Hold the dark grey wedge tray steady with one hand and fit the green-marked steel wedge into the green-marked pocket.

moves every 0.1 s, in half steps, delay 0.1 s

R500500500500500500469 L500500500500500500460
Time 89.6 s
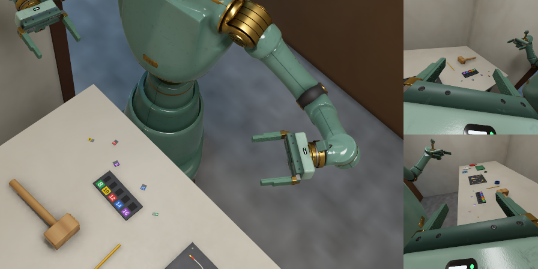C559 R448762460563522426426489434110e429798552 L577753380401513489489503599110e631780450

R503504497 L496504500499500498460
R506510489 L489510500500502496460
R513520473503500501500 L477524496500504494464
R521534457505500502500 L465542493500504489500
R527546444508500503500 L452556489500506485500
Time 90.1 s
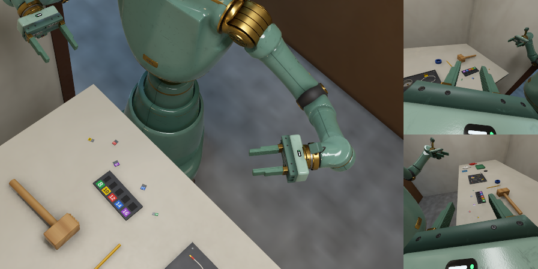C559 R451767454563524426426489433079e430799549 L571759379402518491491503600045e631780449

R532554435508500503500 L443564488500508483500
R534558430508500503500e516512450 L441566487500508483500
R533560428509500505500e521512446 L441568487501508480500
R533560428510500504500 L442568489501508480500
R536558429510500503500 L442568489499508481500
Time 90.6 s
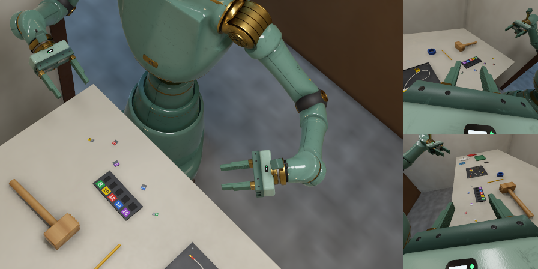C559 R460782435563532429427492432079e434801536 L555778376406534499501503600045e629778442

R536558429508502503500 L441568487499508481500
R534558430509502505500 L441568487501508480500e475500460
R534560430509500505500 L443568487501506480500
R533560428508500503500 L441568487499506481500
R534558430508500503500e536498440 L441568487499508481500
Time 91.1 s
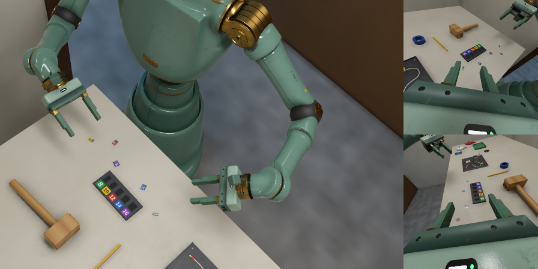C559 R470799415562539432428495431079e441801520 L538797373414551507509503600045e622778431

R534558430509500505500 L442566485499508481500
R533554433509502505500 L447562487500506483500
R528548441508502503500 L452554489500506485500
R521536457505500502500 L462540492499504487500
R515524472 L476526495499502492500
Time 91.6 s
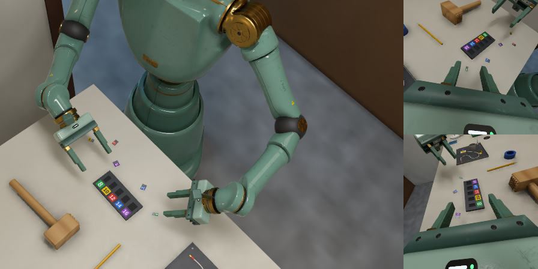C559 R478812398562545436428498430079e448798505 L524813370423563513517500599045e609780421

R508512488503502501500 L488512498
R503502497 L496502500499500498500
hold
hold
hold
R500502500 L500502500500500500479
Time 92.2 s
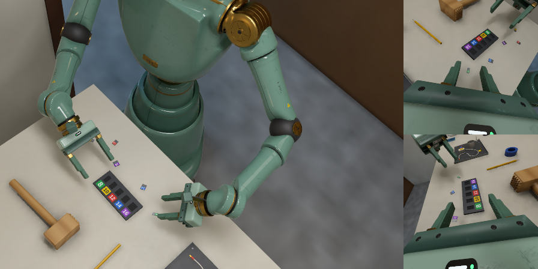C559 R479814396561546436428499431079e450798503 L523815369425565513517500598045e607780420

R502514499 L496512502
R504526498498500501500 L491526504
R508542499497498499500 L484542504
R510552498 L480554504500498500500e475530512
R506544498 L484548504
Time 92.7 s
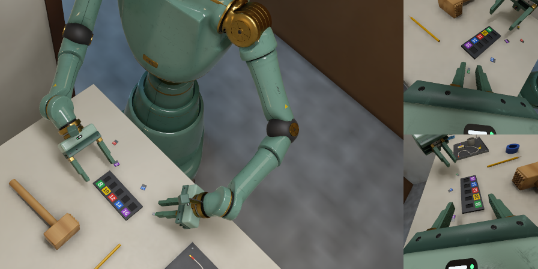C559 R480821396562545436428498430079e452799503 L520822370425565513517500598024e603785422

R502530499 L493534503
R501516502 L499520503
R501510502 L501510502
L500504500
R500500500
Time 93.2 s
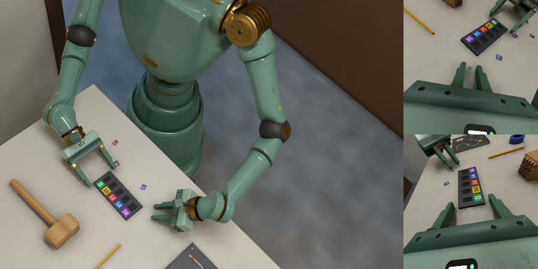C559 R481828395562545436428498430079e453799503 L518830370425565513517500599024e601787423

L500500500
R500500500500500500460
R500500500500500500460
R500498500500500500460
R501498502500500500490
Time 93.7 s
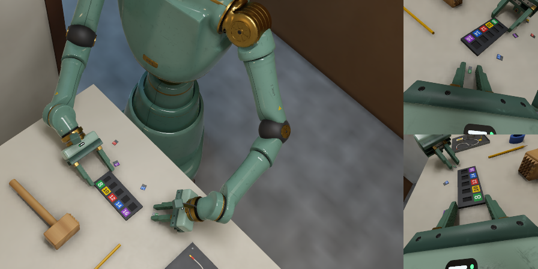C559 R481828395562545436428498430063e453799503 L518830370425565513517500599024e601787422

R501498502500500500490
R500498500500500500490
R500498500
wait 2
L500500500498500501476
hold
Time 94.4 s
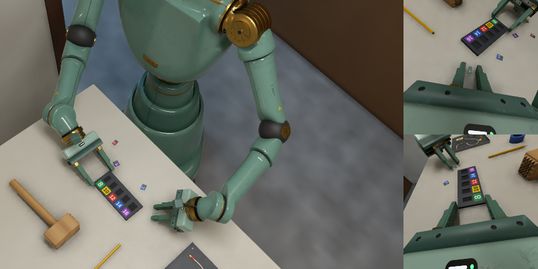C559 R481828395561546436428498430063e453799503 L518830370425565513517500599023e601787423

hold
hold
hold
hold
Le505492496
Le516474485
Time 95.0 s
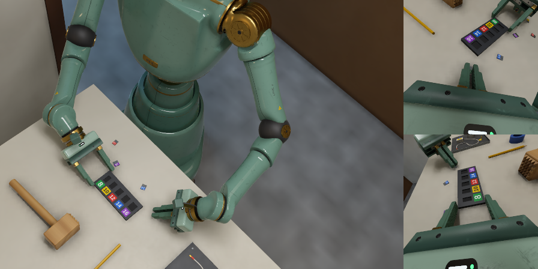C559 R481828395561546436428498430063e453799503 L518830370424564512517501599007e602786422

L499500503e522460476
Le522456474
L501500502502500499500e517456474
Le515454474
L503502501e511456474
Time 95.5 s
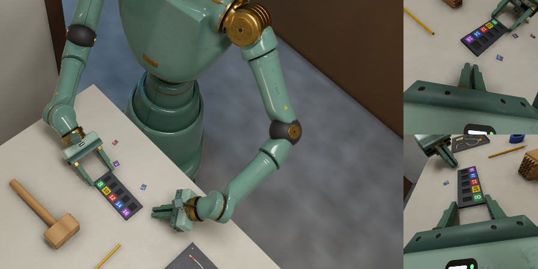C559 R481828395561546436428498430063e453799503 L518829370424564512516500599007e607775415

L503502501500500500500e508460477
Le504462479
Le500462478
L502502504e498464479
Le497466482
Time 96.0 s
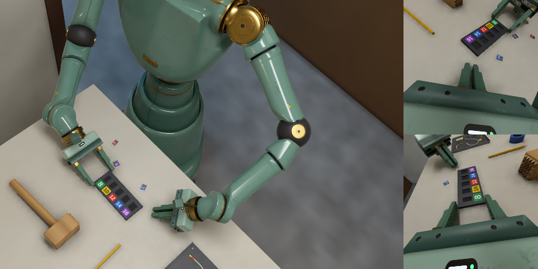C559 R481828395561546436428498430063e453799503 L518829370424564512516501599007e608764409

Le492468481
L501504502e491468482
Le489470483
R500500500 Le489472483
Le487472484
